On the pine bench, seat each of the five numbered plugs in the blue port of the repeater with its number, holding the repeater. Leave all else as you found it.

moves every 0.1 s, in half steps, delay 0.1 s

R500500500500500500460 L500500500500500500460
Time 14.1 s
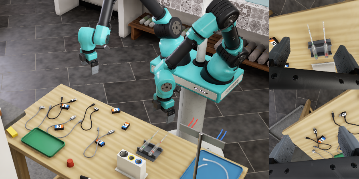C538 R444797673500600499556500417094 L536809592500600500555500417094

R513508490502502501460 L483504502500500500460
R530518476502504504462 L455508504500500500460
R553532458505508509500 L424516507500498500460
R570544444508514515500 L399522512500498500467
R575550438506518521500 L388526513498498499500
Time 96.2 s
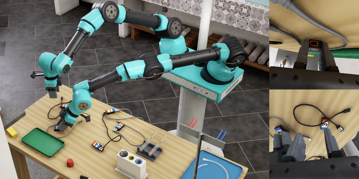C538 R400814640500600500507500600042 L409839606439579492512500401024

L500498500
L500488500
L501474498
L507464495498502499500
L515462492494502498500
L531456481489504494500
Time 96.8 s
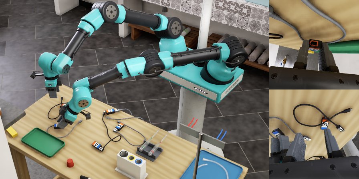C538 R400814640500600500507500600042 L411832605440579491511498401024

R503500497502498501500 L544456472485504490500
R518506484502490501500 L558454462481506489500
R535516467500480500500 L569458458479510488500
R552526453500456500500 L579458449479514488500
R560536446500434500500 L587458445479516488500
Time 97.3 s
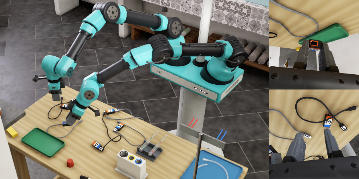C538 R405816635500600500495500600042 L425822596446582482504481402024

R560544446498426499500 L591458443483516489500
R551554454498430499500 L590464445488514490500
R534552468500450500500 L570472457492510494500
R517544486500472500500 L547482471
R507526495 L526492485498502499500
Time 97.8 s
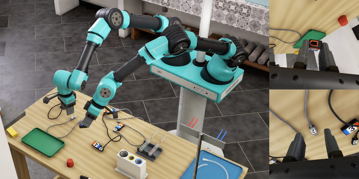C538 R418830623500600500439500580042 L447812582450584478490469405024

hold
R500500500500500500500 L500498500500500500500
hold
R500502500500500500496
R501510498
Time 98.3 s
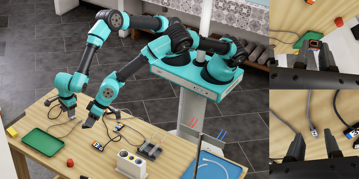C538 R419831623500600500439500579040 L449811581450584478490469406024

R503522500500498500500
R503534500500496500500
R503540500500496500500
R501534498
R500526500
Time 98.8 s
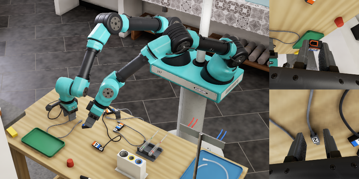C538 R420839622500600500437500577038 L449811581450584478490469406024

R500516500500500500497
R500512500500500500491
R500506500
R500502500500500500471
hold
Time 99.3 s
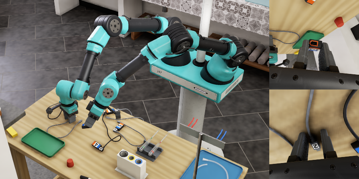C538 R419842622500600500437500577020 L449811581450584478490469406024

hold
hold
R500498500
R500488500
R500474500 L499500502498500499500
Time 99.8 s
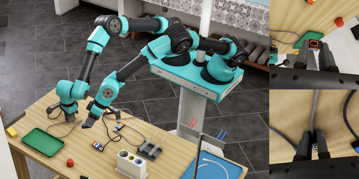C538 R419842622500600500437500577015 L449811581450584478490469406024

R501456498498502499500 L492492506491506495500
R499442494497506497500 L484482513481514489500
R495422481489518494500 L476472519469520484500
R495408465483532489500 L470468524463522482500
R495414446474548481500 L471472523467518486500
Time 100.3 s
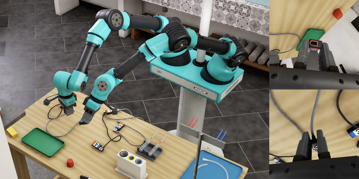C538 R419826619503600494445507583015 L445807584454583469476454414024

R495436434466558475500 L479484513478512492500
R495454428465560471500 L486492507490506497500
R497468425463560467500
R501480423461560462500
R504486426463556464500 L501502498500500500500
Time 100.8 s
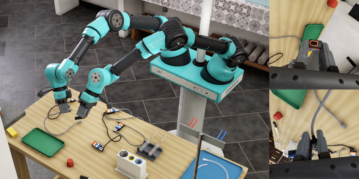C538 R418811599517587454507545589015 L441804587456581461467445424024

R513490443472542471500
R519492461480526481500
R514494480489514488500
R505500494
R500502500500500500500
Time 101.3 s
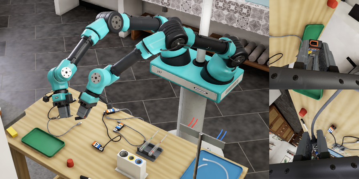C538 R421808590518576437534555576015 L441804587456581461466445424024

R500502500
hold
hold
R508508496
R515516494
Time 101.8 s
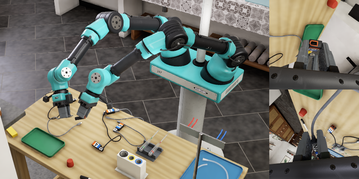C538 R422809589518576437534555576015 L441804587456581461466445424024

R518516494
R515510494498500499500
R509506495
hold
hold
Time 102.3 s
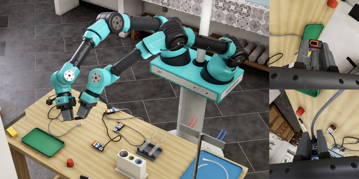C538 R425812588518576437534555576015 L441804587456581461466445424024

hold
hold
hold
hold
R502498501
hold
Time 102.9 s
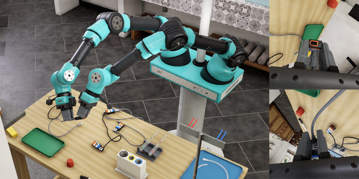C538 R425812588518576437534555576015 L441804587456581461466445424024

R502498501
R503498500
R504498501
R506500502
R502498501
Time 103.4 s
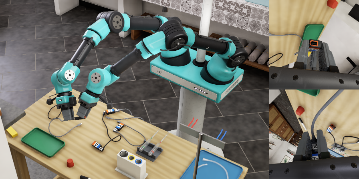C538 R426811588518576437534555576015 L441804587457581461466445424024

R500496500
R500496497 L499500502
R502498494
R504502495
R504504498
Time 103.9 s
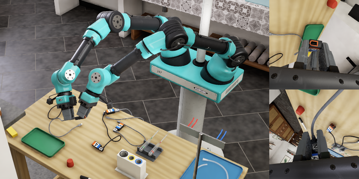C538 R426811588518576437534555576015 L441804587457581460467445424024

R503502500
R504500501
R507498501
R511496499
R516494493501498498500
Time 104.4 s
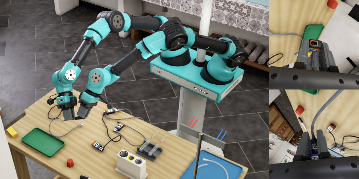C538 R426811588518576437534555576015 L441804587457581461466445424024

R521492487500494497500
R523494485498494496500
R521494487497496495500
R519494490
R515496492
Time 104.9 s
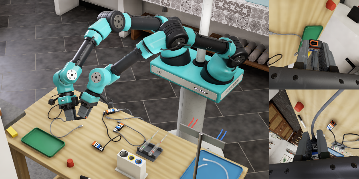C538 R429810586520575437533555576015 L442803586458581459467445424024

R506498499500500500500
R496502505502502501500
R491504508502504501500
R488504508502504501500
R489502507
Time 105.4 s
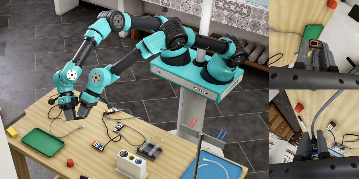C538 R428811588518576437534555576015 L441804587456581461466445424024

R493502505
hold
hold
hold
hold
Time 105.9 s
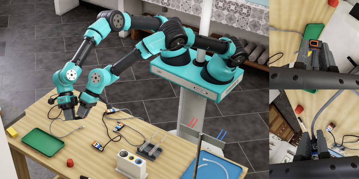C538 R427811588518576437534555576015 L440804588456581461466445424024

hold
hold
hold
hold
hold
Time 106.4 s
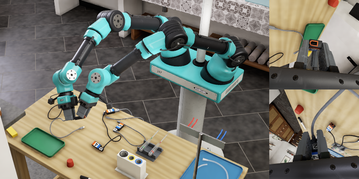C538 R427811588518576437534555576015 L440804588456581461466445424024

hold
hold
hold
hold
hold
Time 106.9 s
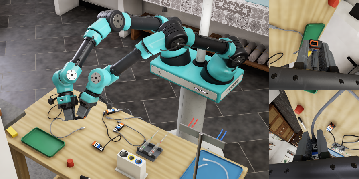C538 R427811588518576437534555576015 L440804588456581461466445424024

hold
hold
hold
hold
hold
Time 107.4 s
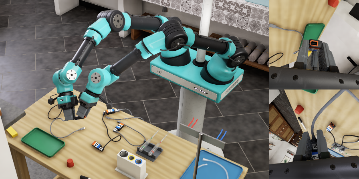C538 R427811588518576437534555576015 L440804588456581461466445424024

hold
hold
R499500502500500500510
R501498498500500500514
hold
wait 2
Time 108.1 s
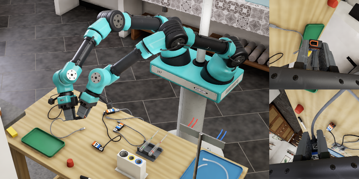C538 R427811588518576437534555576015 L441804588456581461466445424024

hold
hold
R500498503
R498486512
R491472524 L497498497
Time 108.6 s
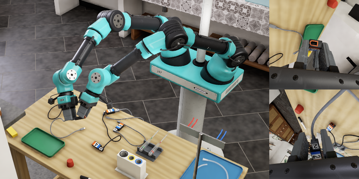C538 R427810588518576437534555576029 L441804587456581461466445424024

R485460534504506498500 L485494490
R477454543509512495500 L470488483502498501500
R466438560519524490500 L457486483506496502500
R455428577527538486516 L446488487509492505500
R451426587531550484500 L441496503515488507500
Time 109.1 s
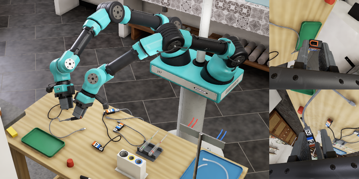C538 R421797601514581443547545576029 L433801584456582463469447421024

R449432593534560484500 L439510520521484509500
R451440597536568485500 L438534547531480516500
R456454596534574487500 L439556567539476522500
R466472591529580490500 L448574579542476524500
R475490586525582495500 L459586580542478524500
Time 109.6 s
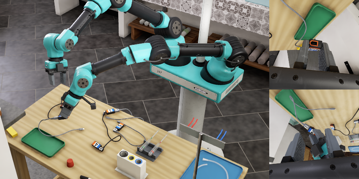C538 R408781627498594466590516540045 L417810596450584478491469405024

R486512579517580498500 L468596573539482522500
R497532573510578500500 L476598563534486518500
R509552565506578499500 L485586543525490513500
R518568557500572500500 L492560519514494509500
R527586549496566499500 L498538506
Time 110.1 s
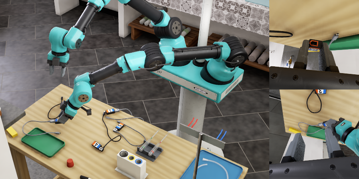C538 R407789646482597484595512470045 L410834612439579495507499400024

R534596541491560498500 L499524502502500501500
R540602533490552497500 L500510497
R543610533488546495500 L500508500500500500517
R544606531489538494500
R538600532492530494500
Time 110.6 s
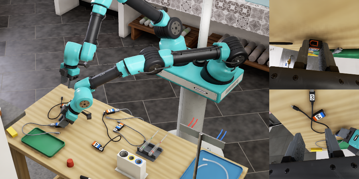C538 R417816657478596486569505428045 L410839612438578496508501400032

R530580533494522495500
R518556531495512496500
R509528520496506499500
R504510508
R500502503500500500500
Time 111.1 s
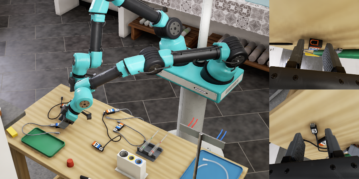C538 R423832663479597485558500419045 L410839612438578496508500400041

hold
R498500499500500500486
R494500495 L504486501
R486504491 L510466500
R482510487500498500500 L518452497501502498500
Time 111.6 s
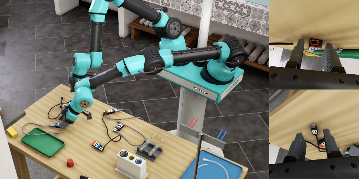C538 R422832663479597485558500419031 L411837612438578495508500400041

R476516482500496500500 L530450491500508497500
R476522482500496500500 L552450481498518493500
R479526485 L575450469499528492500
R485526490 L590456458501536493500
R491520495 L595462454501540496500
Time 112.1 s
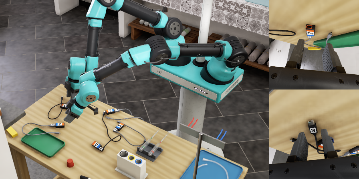C538 R417837659480597484560500420031 L424823607441581504492499400041

R497516497 L596468453502536501500
R498510499500500500491 L596472453502532504500
R498506499 L581480458502522504500
R500502500500500500471 L560486469502512501500
L532494483501506498500
